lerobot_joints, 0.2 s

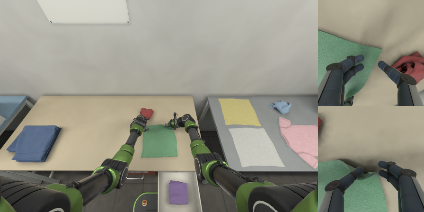R joints -3 21 50 52 -61 62, 644 -105 821, 36 8 -93, 4 -100 -7, 34, tips 0 -26 146, 12 25 147, -12 25 147. L joints -12 17 58 -25 -33 -128, 642 112 820, 15 -17 -97, 94 34 9, 32, tips 0 25 146, 12 -24 146, -12 -24 147. Torso joints 762. Base. Head 0 52. Camera 111 0 1761, 62 0 -79, 0 -100 0
{"right_j1.pos": -3.3, "right_j2.pos": 21.3, "right_j3.pos": 50.3, "right_j4.pos": 52.1, "right_j5.pos": -60.7, "right_j6.pos": 61.5, "right_grip.pos": 27, "right_thumb_x.pos": 0.0, "right_thumb_y.pos": -26.1, "right_thumb_z.pos": 145.6, "right_index_x.pos": 11.5, "right_index_y.pos": 24.8, "right_index_z.pos": 146.5, "right_middle_x.pos": -11.5, "right_middle_y.pos": 24.8, "right_middle_z.pos": 146.6, "left_j1.pos": -11.7, "left_j2.pos": 17.3, "left_j3.pos": 57.6, "left_j4.pos": -25.5, "left_j5.pos": -32.5, "left_j6.pos": -128.3, "left_grip.pos": 25, "left_thumb_x.pos": 0.0, "left_thumb_y.pos": 25.0, "left_thumb_z.pos": 145.7, "left_index_x.pos": 11.5, "left_index_y.pos": -23.9, "left_index_z.pos": 146.5, "left_middle_x.pos": -11.5, "left_middle_y.pos": -23.6, "left_middle_z.pos": 146.7, "t1.pos": 762.1, "forward.pos": 0.0, "left.pos": 0.0, "turn_left.pos": 0.0, "pan.pos": 0.0, "tilt.pos": 51.6}

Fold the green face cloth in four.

{"right_j1.pos": -2.6, "right_j2.pos": 20.6, "right_j3.pos": 53.0, "right_j4.pos": 52.4, "right_j5.pos": -60.7, "right_j6.pos": 58.1, "right_grip.pos": 30, "right_thumb_x.pos": 0.0, "right_thumb_y.pos": -28.2, "right_thumb_z.pos": 145.6, "right_index_x.pos": 11.5, "right_index_y.pos": 26.8, "right_index_z.pos": 146.4, "right_middle_x.pos": -11.5, "right_middle_y.pos": 26.9, "right_middle_z.pos": 146.5, "left_j1.pos": -11.7, "left_j2.pos": 17.4, "left_j3.pos": 59.6, "left_j4.pos": -29.5, "left_j5.pos": -34.4, "left_j6.pos": -121.5, "left_grip.pos": 29, "left_thumb_x.pos": 0.0, "left_thumb_y.pos": 27.3, "left_thumb_z.pos": 145.7, "left_index_x.pos": 11.5, "left_index_y.pos": -26.9, "left_index_z.pos": 146.5, "left_middle_x.pos": -11.5, "left_middle_y.pos": -26.8, "left_middle_z.pos": 146.7, "t1.pos": 762.1, "forward.pos": 0.0, "left.pos": 0.0, "turn_left.pos": 0.0, "pan.pos": 0.2, "tilt.pos": 51.6}
